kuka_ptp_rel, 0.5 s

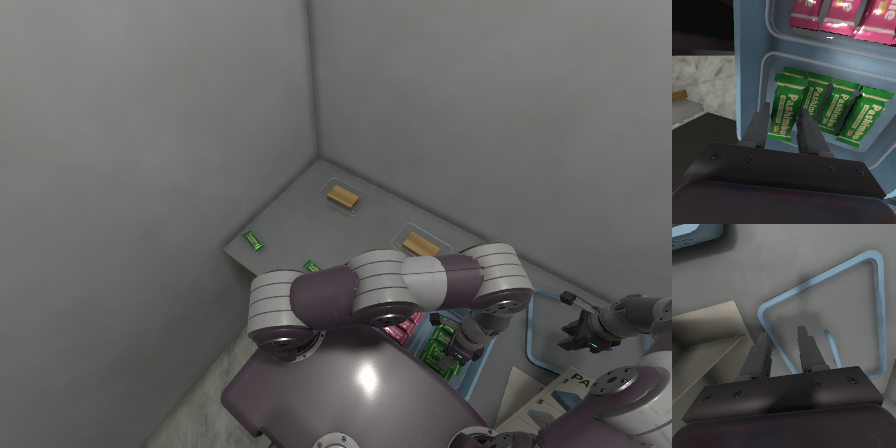R joints 22 59 23 65 -1 33 71, 502 -374 133, 0 -1 -100, 100 -5 0, 38. L joints -49 70 8 85 24 31 -65, 278 -136 88, -29 0 -96, 96 -4 -29, 39. Torso joints 820. Base. Camera 1 39 934, 45 33 -83, 58 -81 0

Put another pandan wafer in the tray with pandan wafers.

R: PTP_REL {A1 0.00, A2 -0.05, A3 0.03, A4 0.06, A5 0.00, A6 -0.05, A7 0.01}
L: PTP_REL {A1 -0.15, A2 6.38, A3 0.31, A4 -5.58, A5 0.59, A6 -0.63, A7 -0.61}
L: GRIP(37.4)
